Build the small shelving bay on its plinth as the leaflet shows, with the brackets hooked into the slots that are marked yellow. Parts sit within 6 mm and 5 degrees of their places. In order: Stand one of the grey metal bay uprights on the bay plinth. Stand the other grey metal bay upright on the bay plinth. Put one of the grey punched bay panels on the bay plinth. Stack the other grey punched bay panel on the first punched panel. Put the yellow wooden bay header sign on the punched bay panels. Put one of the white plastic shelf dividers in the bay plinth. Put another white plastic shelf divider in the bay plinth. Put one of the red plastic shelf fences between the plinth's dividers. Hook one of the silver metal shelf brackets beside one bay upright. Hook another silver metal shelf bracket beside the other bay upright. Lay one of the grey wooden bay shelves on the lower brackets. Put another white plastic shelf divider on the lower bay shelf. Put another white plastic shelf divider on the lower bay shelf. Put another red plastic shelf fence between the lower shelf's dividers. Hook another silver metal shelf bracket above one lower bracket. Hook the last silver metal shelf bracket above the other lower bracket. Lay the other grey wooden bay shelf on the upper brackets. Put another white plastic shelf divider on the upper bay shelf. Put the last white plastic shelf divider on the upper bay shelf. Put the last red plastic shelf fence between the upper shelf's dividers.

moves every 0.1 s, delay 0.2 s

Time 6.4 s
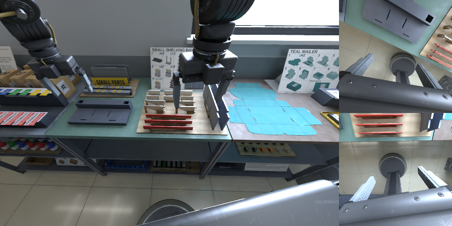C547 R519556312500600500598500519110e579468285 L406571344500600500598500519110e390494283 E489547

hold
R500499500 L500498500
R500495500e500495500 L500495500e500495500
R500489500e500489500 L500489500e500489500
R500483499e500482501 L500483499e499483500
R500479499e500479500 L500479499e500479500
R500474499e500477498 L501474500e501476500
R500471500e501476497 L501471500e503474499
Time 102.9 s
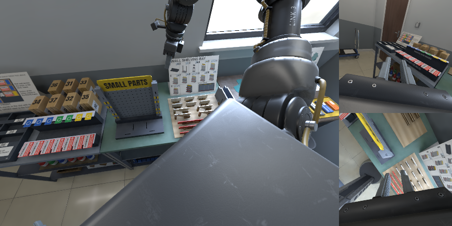C556 R499591378483598505519499598027e570514362 L371650223416500554554500584026e441622132 E459556

R522551514500495493500e498531511
R523551514500495493500
R524551515500495492500e495528509
R524550514500494491500e493530509
R524550514500494491500e492529508
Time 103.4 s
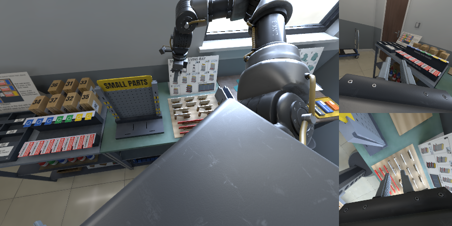C556 R510617385494600503510498600027e568528367 L371650223416500554554500584026e441622132 E459556

R524550514501494491500e491530507
R524551515501495491500e486532507
R524550514500495490500e487534506
R524551514500494490500e483536505
R523551513500494490500e483540504
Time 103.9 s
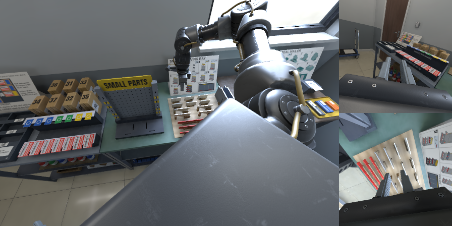C556 R522642393510600503500497600027e563543371 L371650223416500554554500584026e441622132 E459556

R521550513501494490500
R520551511501494489500e476540500
R518548509501494490500e474538499
R514543506500495491500e474536497
R509529504500497494500
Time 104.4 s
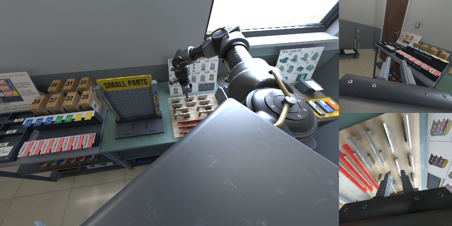C556 R533667399527596504489499599027e552562372 L371650223416500554554500584026e441622132 E459556

R503513502
hold
hold
hold
hold
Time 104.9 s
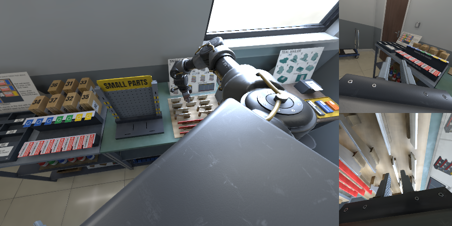C556 R536677400534594505485500599027e547569371 L371650224416500554554500584026e441622132 E459556

R503509500
R507517499e502516497
R510522499e504520495
R510522500
R508520500
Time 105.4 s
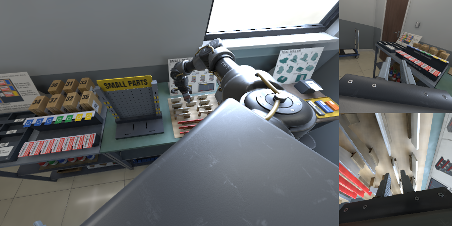C556 R538682400534594505486500599027e548573370 L371650223416500554554500584026e441622132 E459556

R505515500
R503508501
hold
hold
R500500499500500500474
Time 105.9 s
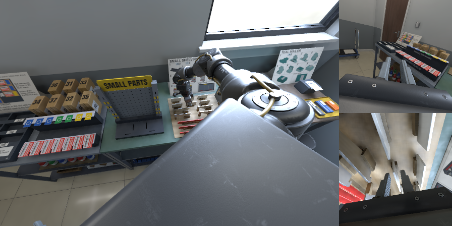C556 R541689400534594505485500599027e547578369 L371650223416500554554500584026e441622132 E459556

hold
R500500500
hold
hold
hold
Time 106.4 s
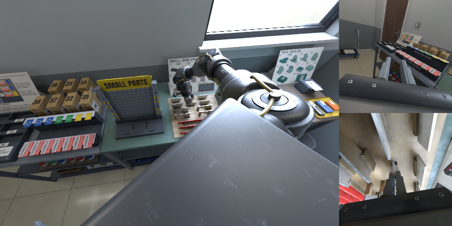C556 R541689400534594505485500599004e547578369 L371650223416500554554500584026e441622132 E459556

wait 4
R501499499
hold
hold
hold
R500486499
R500472498500499500500
